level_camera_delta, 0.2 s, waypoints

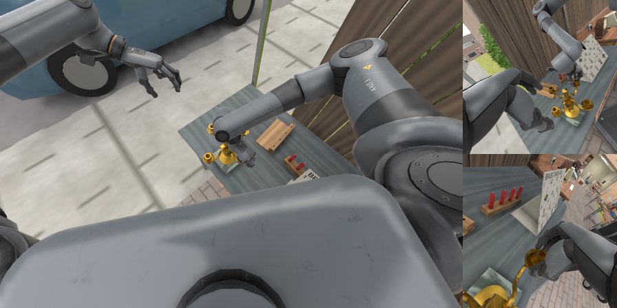R 54 627 262, -4 100 3, 72 5 -69, 37, tips 17 20 124, 26 73 125, 6 73 124, -13 40 66. L -223 388 410, 23 95 -21, -96 20 -19, 67, tips 17 -5 124, 27 -88 125, 6 -88 125, -13 -41 67. Base. Head -11 66. Camera 835, 0 91 41, 100 0 0

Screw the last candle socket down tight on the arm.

R499499500503451498499t500500500i500500500m500500500r500500499 L500500500500500500501t500500500i500500500m500500500r500500500 B500500500
